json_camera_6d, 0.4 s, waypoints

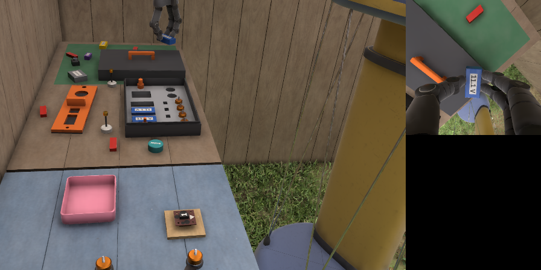R -152 -405 1588, -7 85 53, 64 -36 68, 31, tips 0 -27 177, 15 26 178, -15 26 178. Base. Camera 1412, 7 -85 -52
{"arm": {"position": [-0.152, -0.405, 1.588], "rotation": [-0.765, -0.385, 0.515, 0.639, -0.364, 0.677], "gripper": 0.031, "thumb": [0.000, -0.027, 0.177], "index": [0.015, 0.026, 0.178], "middle": [-0.015, 0.026, 0.178]}, "base": [0.000, 0.000, 0.000]}

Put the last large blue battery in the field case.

{"arm": {"position": [-0.157, -0.362, 1.516], "rotation": [-0.416, -0.495, 0.763, 0.907, -0.167, 0.387], "gripper": 0.016, "thumb": [0.000, -0.019, 0.174], "index": [0.015, 0.018, 0.176], "middle": [-0.015, 0.021, 0.176]}, "base": [0.000, 0.000, 0.000]}
